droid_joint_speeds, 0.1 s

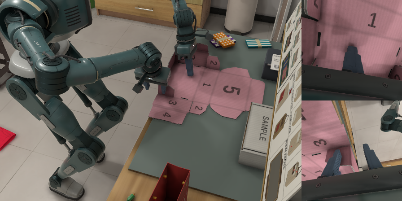R joints 95 45 -103 103 -74 62 -37, 454 -116 49, -2 38 -92, -100 -1 1, 50. L joints 89 25 -98 88 81 -64 67, 540 43 26, 25 -20 -95, -1 -98 21, 0. Torso joints 301. Base. Camera 755 -1030 851, -25 70 -67, 94 33 0

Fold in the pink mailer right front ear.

[-0.04, -0.36, 0.02, -0.06, -0.16, -0.14, 0.32, 0.91, 0.00, 0.00, 0.00, 0.00, 0.00, 0.00, 0.00, 1.00, 0.000, 0.000, 0.000, 0.00]
